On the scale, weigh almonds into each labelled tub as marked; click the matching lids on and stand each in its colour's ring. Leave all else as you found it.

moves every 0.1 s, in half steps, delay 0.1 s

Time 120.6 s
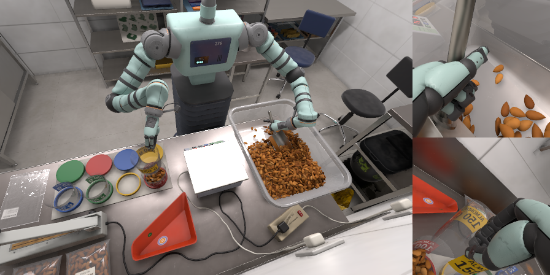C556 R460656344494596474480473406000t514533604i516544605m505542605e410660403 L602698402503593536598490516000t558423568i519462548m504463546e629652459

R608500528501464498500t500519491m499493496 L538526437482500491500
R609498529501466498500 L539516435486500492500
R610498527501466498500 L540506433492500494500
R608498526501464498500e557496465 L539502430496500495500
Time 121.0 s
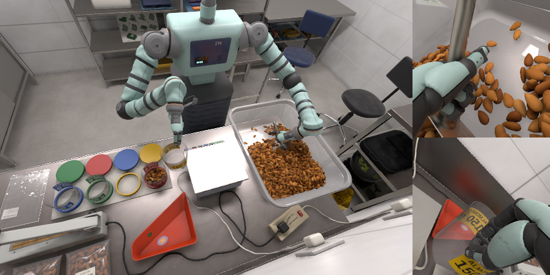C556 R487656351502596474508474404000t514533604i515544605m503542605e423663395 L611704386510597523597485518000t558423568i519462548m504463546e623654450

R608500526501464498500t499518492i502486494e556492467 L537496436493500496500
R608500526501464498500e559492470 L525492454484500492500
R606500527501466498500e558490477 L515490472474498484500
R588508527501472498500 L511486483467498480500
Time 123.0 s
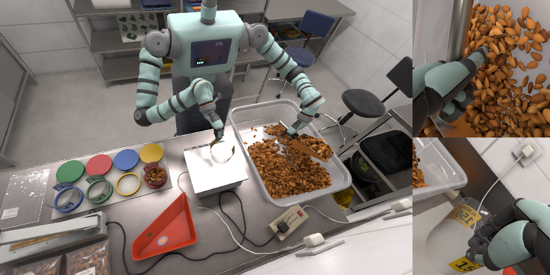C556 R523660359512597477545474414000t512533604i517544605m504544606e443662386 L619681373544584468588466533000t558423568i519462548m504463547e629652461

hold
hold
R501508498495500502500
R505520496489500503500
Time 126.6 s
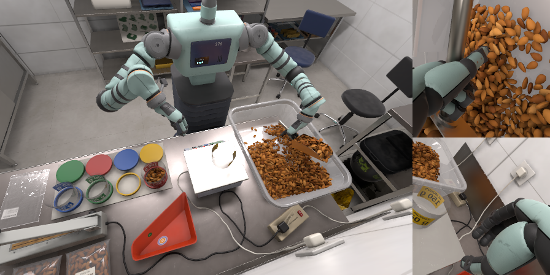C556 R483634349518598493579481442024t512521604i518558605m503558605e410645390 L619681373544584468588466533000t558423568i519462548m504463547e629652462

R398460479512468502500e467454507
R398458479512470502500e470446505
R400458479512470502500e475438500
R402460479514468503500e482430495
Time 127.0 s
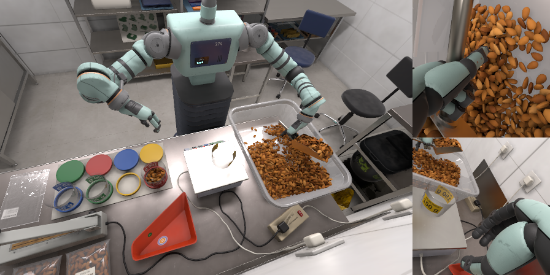C556 R463626345518598504590485458024t512521604i518558605m503558605e401635393 L619681373544584468588466533000t558423568i519462548m504463547e629652462

R408462481512470502500e489428492
R443476488508484502500e497454494
R479494498503496504500
hold
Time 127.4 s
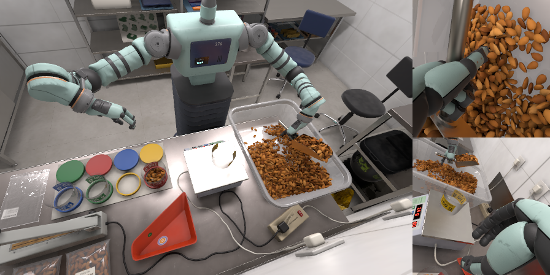C556 R445618341516597516596488476024t512521604i518558605m503558605e398622392 L619681373544584468588466533000t558423568i519462548m504463547e629652462

R501500503
R501498503 L494494503
L459486501503494504500
L421478499507486508500
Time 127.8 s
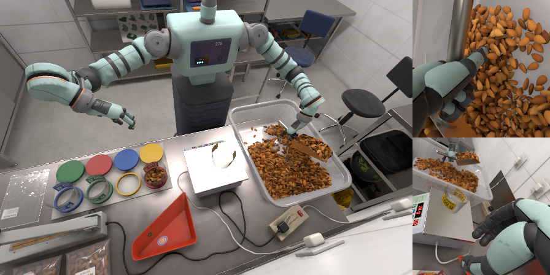C556 R445618341515598516596489476024t512521604i518558605m503558605e398622392 L617681373544584469588466533000t558423568i519462548m504463547e629652461

L405474499510482510500
L402472500510482510500e485494451
L402472500510482510500
L404474501510482510500
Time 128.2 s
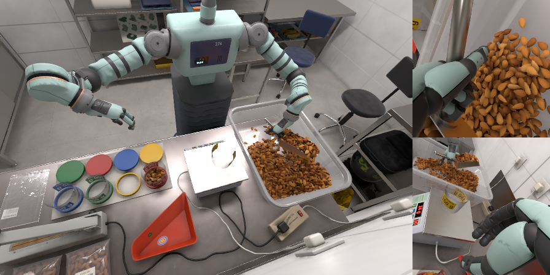C556 R445619341515598516596489476024t512521604i518558605m503558605e398622392 L597676373541589482585469542000t558423568i519462548m504463547e627650453

L406474502510484512500
L406474502510484512500
L407476500509482509500e465492443
L405476499509482509500
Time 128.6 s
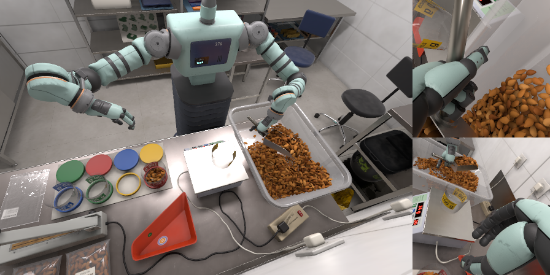C556 R445619341515598516596489476024t512521604i518558605m503558605e398622392 L578672373536593494582471550000t558423568i519462548m504463547e623646441

L404474501510482512500
L413476501509484509500
L447484501505490507500
hold
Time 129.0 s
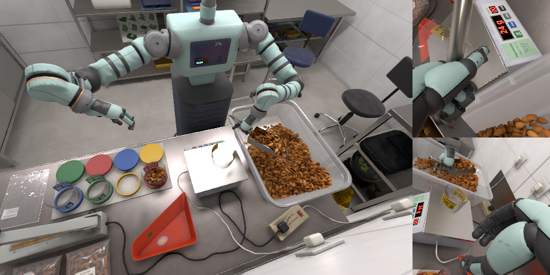C556 R445619341515598516596489476024t512521604i518558605m503558605e398622392 L556668372529595507576472558000t558423568i519462548m504463547e614643428

L503494504
hold
L503496504496500498500
hold
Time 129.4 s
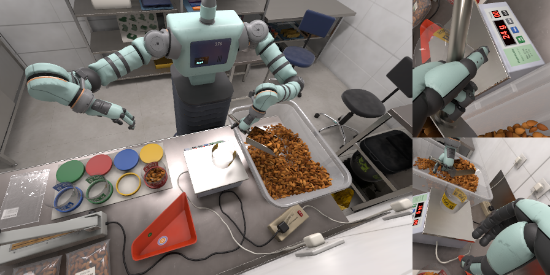C556 R445618341515598516596489476024t512521604i518558605m503558605e398622392 L556668373528596508576473559000t558423568i519462548m504463547e614643427

hold
hold
L501494503
L503492504
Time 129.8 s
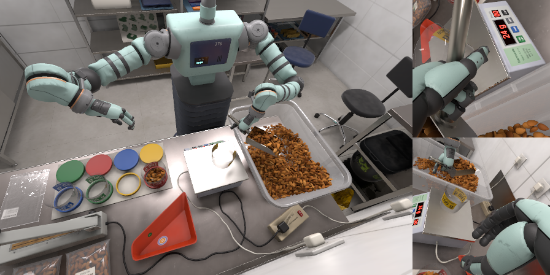C556 R445619341515598516596489476024t512521604i518558605m503558605e398622392 L555668372528596507576473559000t558423568i519462548m504463547e614643427

L511478506507500508500
L522460510516500522500
L530450512519500528500e521484511
L533448511522500527500
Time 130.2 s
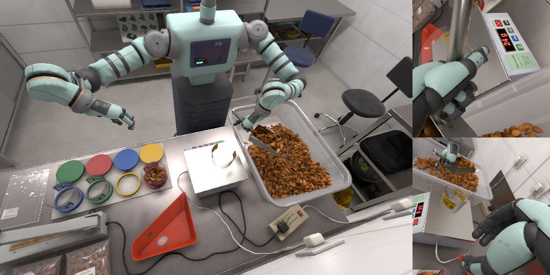C556 R445619341515598516596489476024t512521604i518558605m503558605e398622392 L558663374517597515579477557000t558423568i519462548m504463547e616640428

L530448512523500528500
L531448510522500527500
L545466488513500518500
L560486464
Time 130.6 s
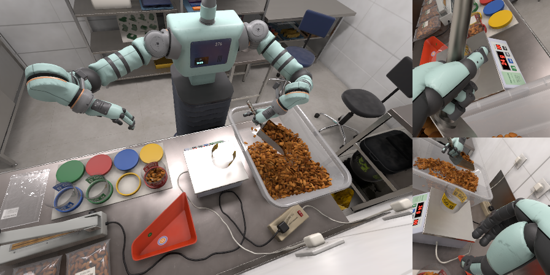C556 R445619341515598516596489476024t512521604i518558605m503558605e398622392 L564652375497595531583485553000t558423568i519462548m504463547e620636430

L523494487500500500500
L466496530
L455496537e498514504
hold
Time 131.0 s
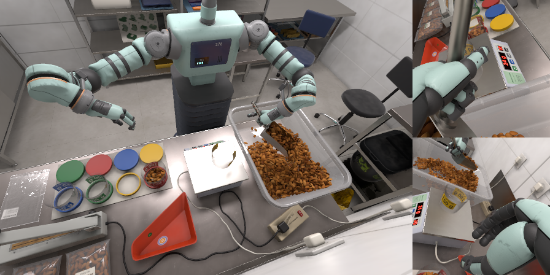C556 R445619340515598516596489476024t512521604i518558605m503558605e398622392 L565652375495594533584486553000t558423568i519462548m504463546e621634431

L497496505
hold
hold
hold
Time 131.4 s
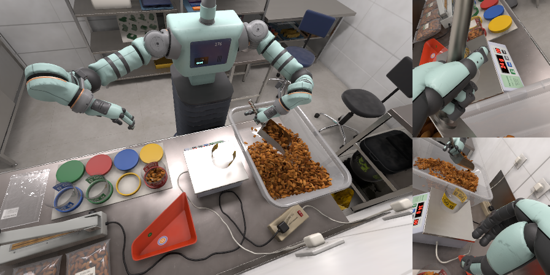C556 R445619341515598516596489476024t512521604i518558605m503558605e398622392 L564652376495594533583486553000t558423568i519462548m504463546e621635431

hold
hold
hold
hold
